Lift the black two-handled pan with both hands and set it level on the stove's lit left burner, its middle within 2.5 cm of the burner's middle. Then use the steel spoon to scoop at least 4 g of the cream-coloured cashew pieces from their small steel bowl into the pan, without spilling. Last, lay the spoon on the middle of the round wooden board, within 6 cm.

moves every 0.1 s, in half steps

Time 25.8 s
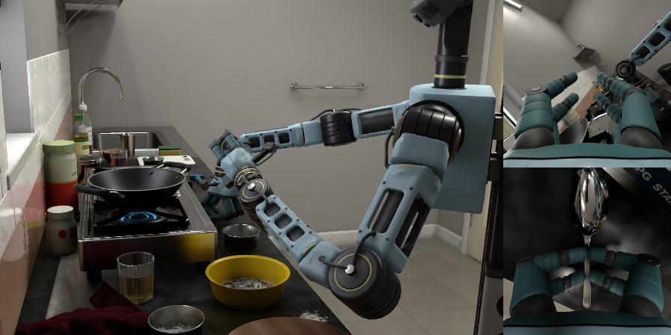C512 R477621612490599487423500564000t519492607i519508608m481509609r481491608e558553620 L484555559467465588557566548025t518521631i519479631m481479631r481521631e544588447

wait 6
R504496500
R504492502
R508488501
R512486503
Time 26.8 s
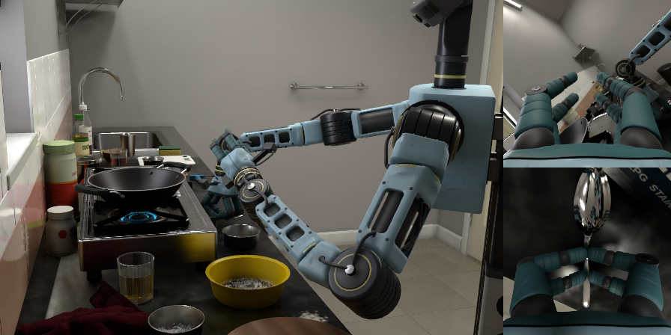C512 R477620612490599487423500564000t519494607i519505606m481507607r481492607e558553621 L484555559467465588557566548025t518521631i519479631m481479631r481521631e544588447

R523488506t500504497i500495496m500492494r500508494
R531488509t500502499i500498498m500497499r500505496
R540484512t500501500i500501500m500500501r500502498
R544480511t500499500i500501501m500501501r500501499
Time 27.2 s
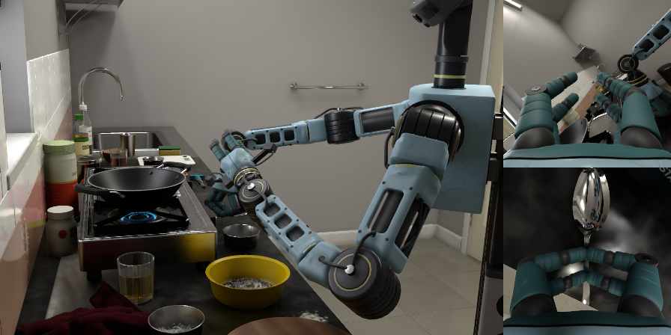C512 R480618613490599487423500564000t519493607i519506606m481506606r481492608e563553628 L484555559467465588557566548025t518521631i519479631m481479631r481521631e544588447

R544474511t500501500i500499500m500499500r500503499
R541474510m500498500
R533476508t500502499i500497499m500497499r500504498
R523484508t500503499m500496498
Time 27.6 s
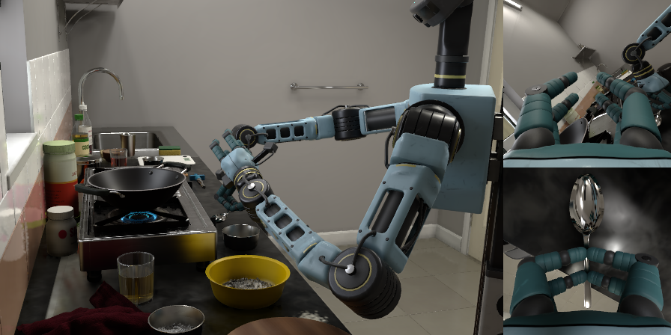C512 R487615615489599487423500564000t519493608i519506607m481507608r481492608e569552636 L484555559467465588557566548025t518521631i519479631m481479631r481521631e544588447

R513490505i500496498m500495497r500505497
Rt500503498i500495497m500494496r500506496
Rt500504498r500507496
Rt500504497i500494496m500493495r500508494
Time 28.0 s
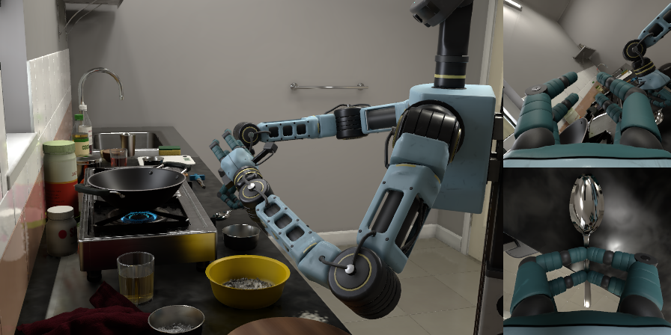C512 R489613616490599487423500564000t519494608i519506607m481507608r481493608e570551637 L484555559467465588557566548025t518521631i519479631m481479631r481521631e544588447

Ri500494496m500492495
Rt500505497i500493495m500491494r500509493 Le491492495
Ri500492495 Le485484490
Rt500505496i500492494m500491493r500510492 Le480478486
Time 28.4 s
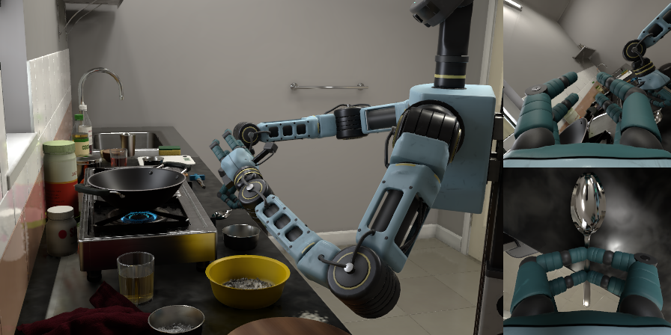C512 R489613616490599487423500564000t519495607i519505607m481506608r481493609e570551637 L484555559467465588557566548025t518521631i519479631m481479631r481521631e543587447

Rt500506496i500491494m500490492r500511492 Le478474484
Ri500491493r500511491 Le476472485
Ri500490493m500489491r500512490 Le474470485
Rt500507495i500490492m500488490 Le474468483
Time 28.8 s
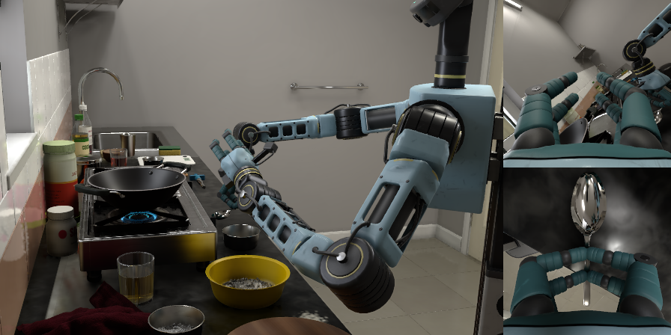C512 R489613616490599487423500564000t519495607i519505607m481506608r481493609e570551637 L484555559467465588557566548025t518521631i519479631m481479631r481521631e539582444

Ri500489492r500513489 Le470462483
Le466454482
L502500500e464452484
R502498500500506500500 L502502500502500496500e475466491
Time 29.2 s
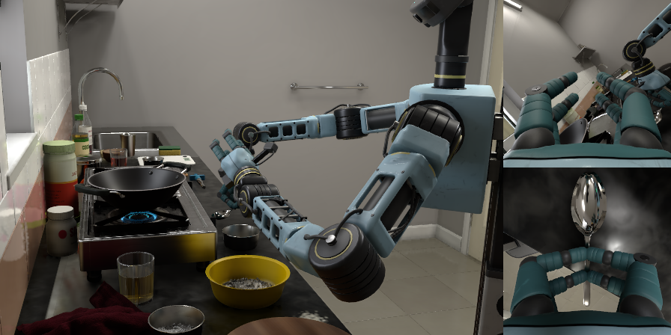C512 R489613616490599487423500564000t519495607i519505607m481506608r481493609e570551637 L484555559467465588557566548025t518521631i519479631m481479631r481521631e534576441

R504498500500514500500 L502502500505502491500
R504498500500526500500 L504502502510502485500
R504498500500538500500 L507502505516504478500
R502498498500552502500 L507504507523506471500
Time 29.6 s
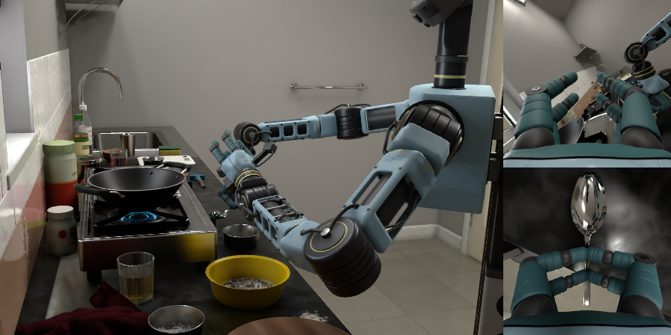C512 R489613616489599488429500571000t519495607i519505607m481506608r481493609e570551638 L484555559466463587561561550025t518521631i519479631m481479631r481521631e533575441

R502498498500564502500 L509506509528506465500
R504500496500572500500 L509506511534508458500
R504500496500574500500 L509506511535508454500
R504498498500576500500 L509508511535508454500
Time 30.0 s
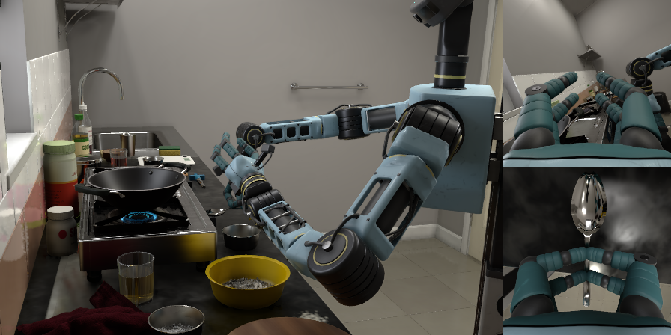C512 R489613615485599494465500594000t519495607i519505607m481506608r481493609e571552638 L485556561460456580576533556025t518521631i519479631m481479631r481521631e536581445

R504498496500576500500 L509508511535508452500
R504498496500576500500 L509508513537508452500
R503498492500576502500 L511506513537508452500
R501498492500578502500 L511506511537508454500
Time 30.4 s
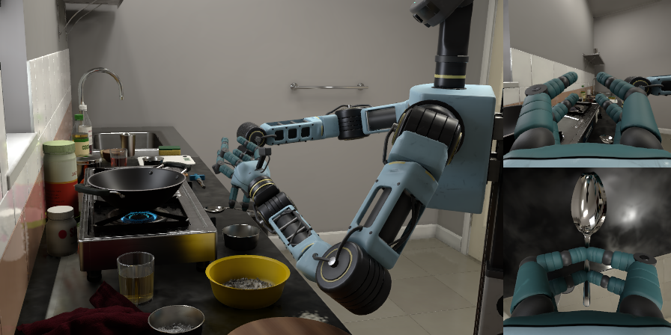C512 R489613615484599502510500600000t519495607i519505607m481506608r481493609e571552638 L486558563450453573583498556025t518521631i519479631m481479631r481521631e540588451

R503498490500578502500 L509506511535508454500
R503498488500578500500 L509508511535508454500
R503498488500578500500 L507508511535508452500e526528535
R503498488500578500500 L508510513535508450500
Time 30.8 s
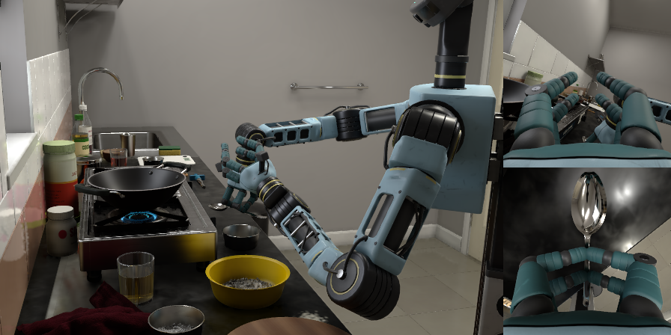C512 R489613613486599509553500585000t519495607i519505607m481506608r481493609e569552635 L487559564440453565580464548025t518521631i519479631m481479631r481521631e546594457

R501500490500578500500 L508512513533508450500
R503500488500578500500 L506514513530508448500
R503498488500578500500 L506516513529508449500
R502498486500578502500 L504518516528508447500
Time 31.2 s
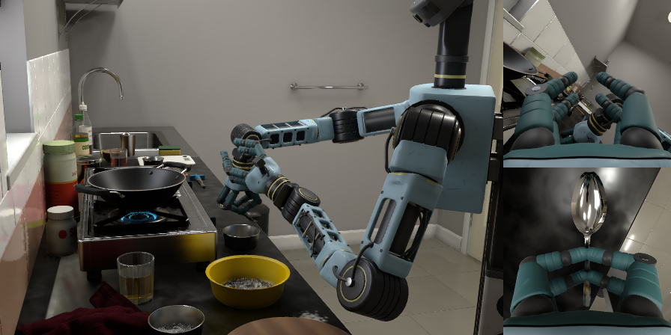C512 R489613611491599514585500552000t519495607i519505607m481506608r481493609e565553632 L487562567430461560566433534025t518521631i519479631m481479631r481521631e551598463

R502498486502578502500 L502520516526508447500
R502498484500576500500 L502520516526508447500
R502498482500576500500 L502520516526510447500
R502498482500578500500 L502520514526510445500
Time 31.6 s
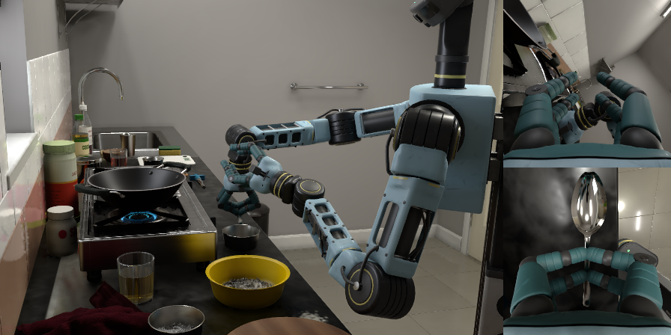C512 R490613609498599516600500509000t519495607i519505607m481506608r481493609e562554627 L487566570423475558543412519025t518521631i519479631m481479631r481521631e556601468

R502498482502578500500 L502520516526508445500
R502498482500576500500 L500520514524508447500
R502498484500572500500 L502518514523508451500
R502498486500564502500 L501514512520506460500
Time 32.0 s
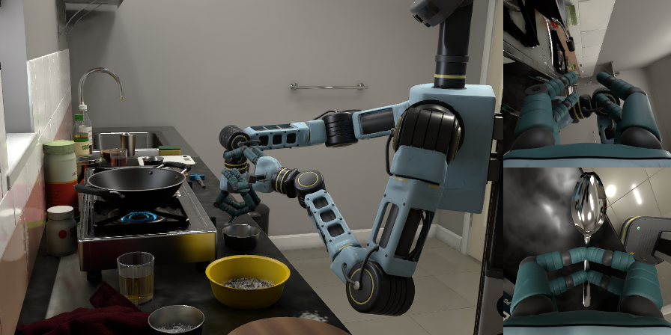C512 R490613606505599516595500469000t519495607i519505607m481506608r481493609e559554622 L487569572420489559517402505025t518521631i519479631m481479631r481521631e556602472

R503498488502554500500 L501510510516506466500
R503498492500538500500 L501508506511504477500
R503498494500526500500 L502504504508502483500
hold
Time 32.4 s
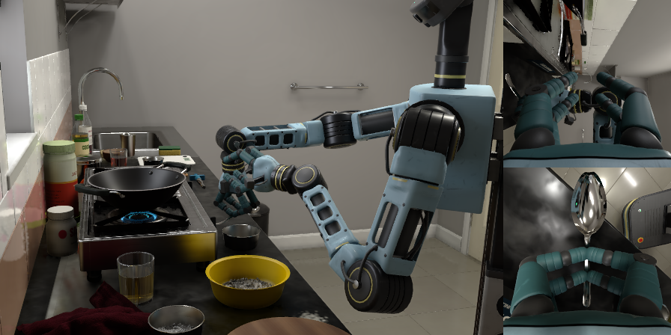C512 R490613605509599514582500442000t519495607i519505607m481506608r481493609e558554619 L487572574421498561498400495025t518521631i519479631m481479631r481521631e556602474

L502500500
hold
hold
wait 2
R502494500 L502494500
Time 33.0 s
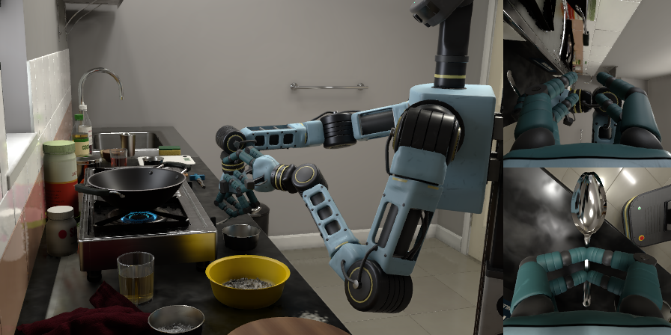C512 R490613604510599513579500439000t519495607i519505607m481506608r481493609e558554619 L487572574421500561495400494025t518521631i519479631m481479631r481521631e556602475

R502484500e500488496 L502484500e492482497
R502468500e500472496 L502468500e494466497
R502450500e500454496 L502452500e494450499
R502436500e498444498 L504438500e494446501
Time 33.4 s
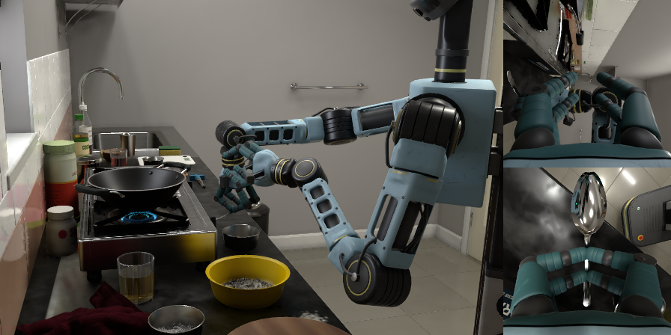C512 R490610604510599513580500439000t519495607i519505607m481506608r481493609e558551619 L487569574421500561495400494025t518521631i519479631m481479631r481521631e555597474

R502434500e498442498 L504434500e494444503
R502438500e498442498 L502436500e494444503
R502444500e498444498 L502442500e498446500
R504444498e498446498 L502444500e498446500
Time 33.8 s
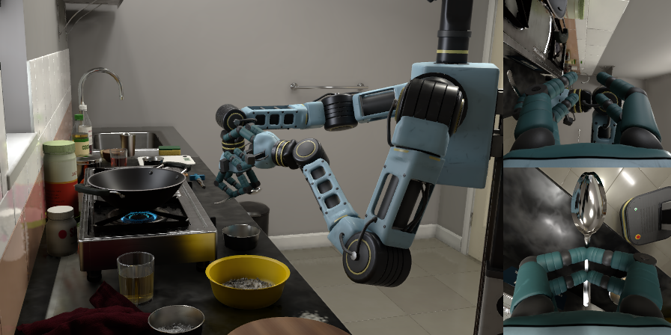C512 R490598604510599513580500439000t519495607i519505607m481506608r481493609e558541619 L487557574421500561495400494025t518521631i519479631m481479631r481521631e555588475

R504446498e498446496 L502448498e500446500
R504444500e498446496 L502446498e500446500
R502446500e498446496 L502446498e498446500
R502448500e498448496 L502446500e498448500
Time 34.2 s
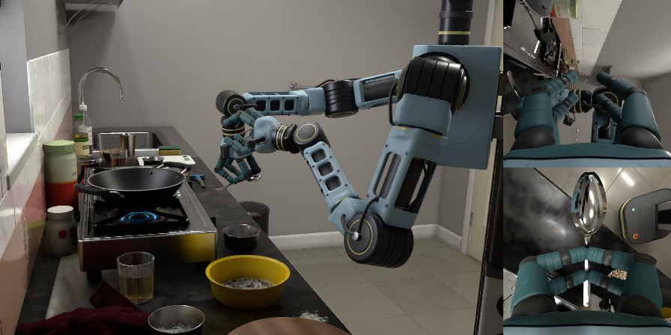C512 R490590604510599514580500439000t519495607i519505607m481506608r481493609e558532619 L487549574421500561495400494025t518521631i519479631m481479631r481521631e555579474

R502456500e497452494 L502456500e502450498
R502470500e499464494 L502472500e506460497
Le506478497
hold
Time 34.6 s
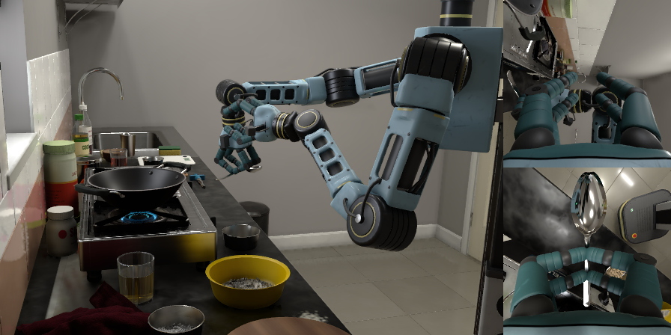C512 R490583604510599514580500439000t519495607i519505607m481506608r481493609e558525619 L487542574421500561495400494025t518521631i519479631m481479631r481521631e556572474

hold
hold
L504496500
hold
L504500500
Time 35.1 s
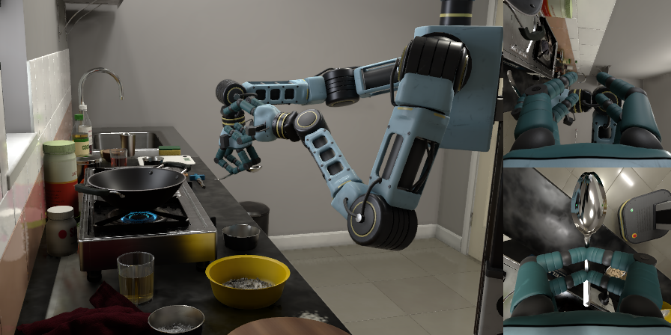C512 R490583604510599513580500439000t519495607i519505607m481506608r481493609e558525619 L487542574421500561495400494025t518521631i519479631m481479631r481521631e556572474

L502512502
L502526504
L501552508498500502500
L501574512
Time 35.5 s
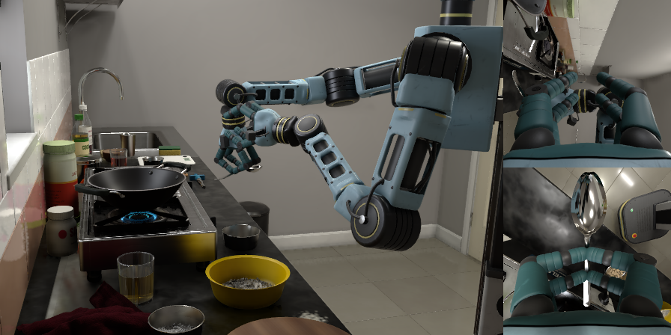C512 R490583604510599513580500439000t519495607i519505607m481506608r481493609e558525619 L487545574421500561495400494025t518521631i519479631m481479631r481521631e558572474

L502596516498500502500
L500608516498500502500
L500612518496500502500
L502610520496500502500
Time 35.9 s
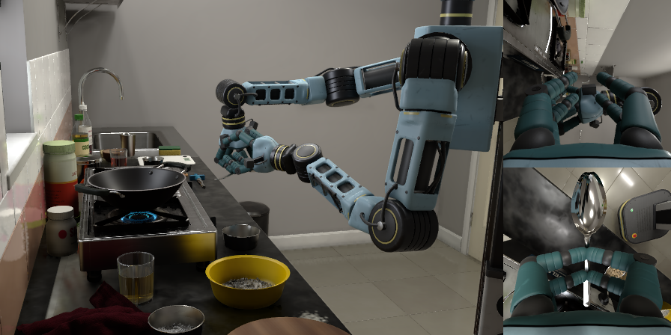C512 R490583604510599514580500439000t519495607i519505607m481506608r481493609e558525619 L486561577421499561497400495025t518521631i519479631m481479631r481521631e567574477

L503598524e535504542
L501584528
L497562530498500500500
L495542529
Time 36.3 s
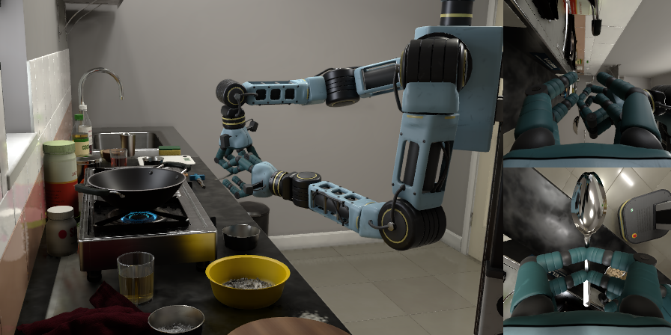C512 R490583605510599513580500439000t519495607i519505607m481506608r481493609e558525619 L486579582421499561498400496025t518521631i519479631m481479631r481521631e571574484

L496526523
L500514514
R504498498 L501506506
hold
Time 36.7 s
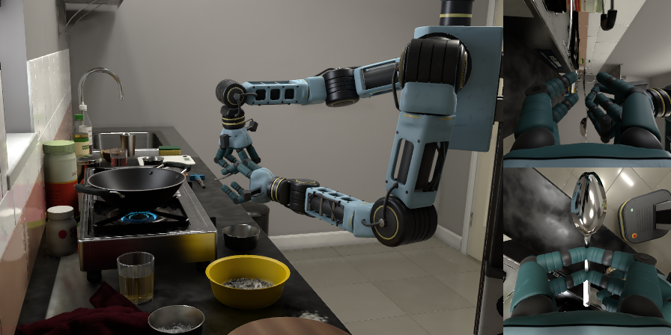C512 R490583604510599513580500439000t519495607i519505607m481506608r481493609e558525619 L485582585421499561498400496025t518521631i519479631m481479631r481521631e568574486

hold
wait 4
L500498498
hold
hold
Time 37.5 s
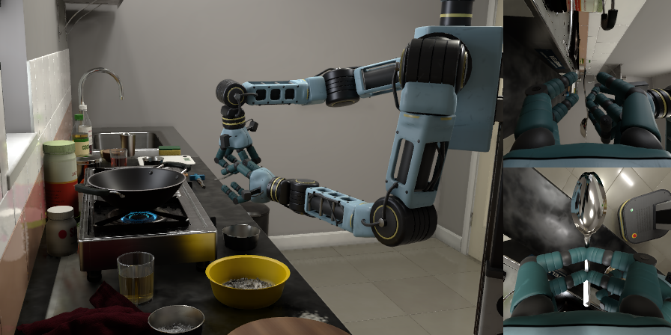C512 R490583604510599513580500439000t519495607i519505607m481506608r481493609e558525619 L485582585421500561498400497025t518521631i519479631m481479631r481521631e568574486

hold
hold
L498500502
L495502507
L487502513
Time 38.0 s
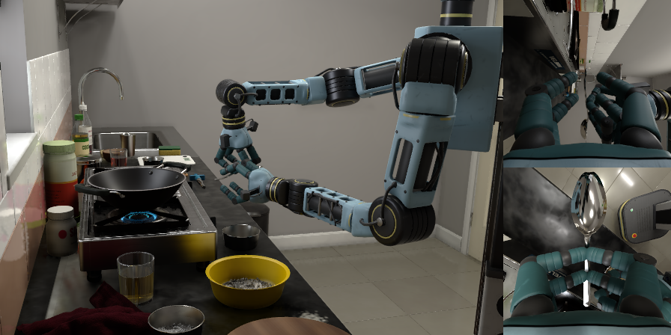C512 R490583604510599513580500439000t519495607i519505607m481506608r481493609e558525619 L484583586421500561498400496025t518521631i519479631m481479631r481521631e568574487

L484502518
L482502518
L484500516
L489500511
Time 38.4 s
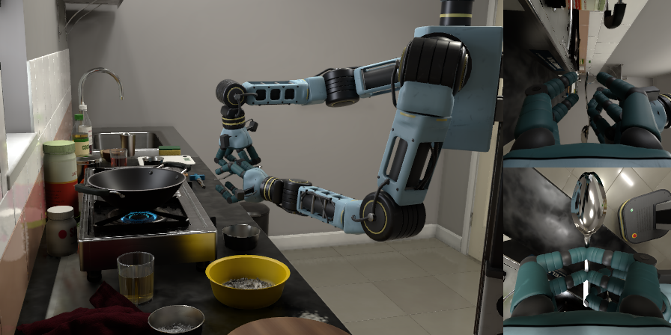C512 R490583604510599513580500439000t519495607i519505607m481506608r481493609e558525619 L481583589421499561498400496025t518521631i519479631m481479631r481521631e564573490

L493498507
hold
L498498500
hold
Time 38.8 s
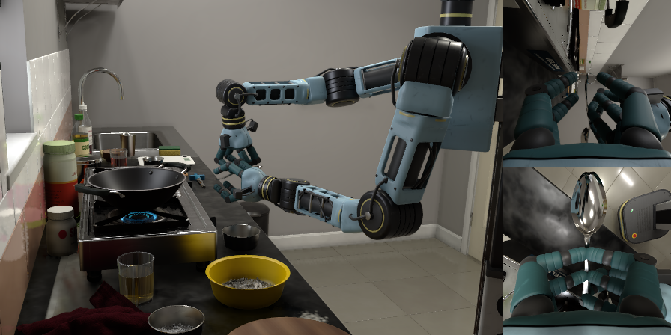C512 R490583604510599513580500439000t519495607i519505607m481506608r481493609e558525619 L480583590421500561498400497025t518521631i519479631m481479631r481521631e563573491

hold
hold
Lt500494500i500506500m500505500r500495500
hold
Lm500505500r500495500
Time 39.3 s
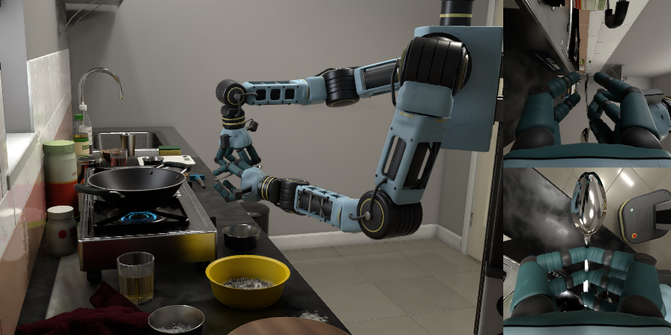C512 R490583604510599513580500439000t519495607i519505607m481506608r481493609e558525619 L480583590421500561498400497016t518516631i519483631m481483631r481517631e563573491

Lt500494500i500506500m500505500r500495500
Lt500494500i500506500m500505500r500495500
Lt500494500i500506500m500505500r500495500
Lt500494500i500506500m500505500r500495500
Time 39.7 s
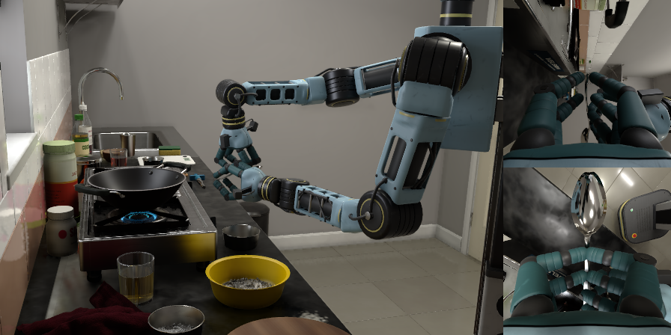C512 R490583604510599513580500439000t519495607i519505607m481506608r481493609e558525619 L480583590421500561498400497003t518509631i519489631m481488631r481512631e563573491

Lt500494500i500506500m500505500r500495500
Li500506500m500505500r500495500
Lt500500499i500501499m500505500r500495500
Lt500497498i500504498m500502499r500499499
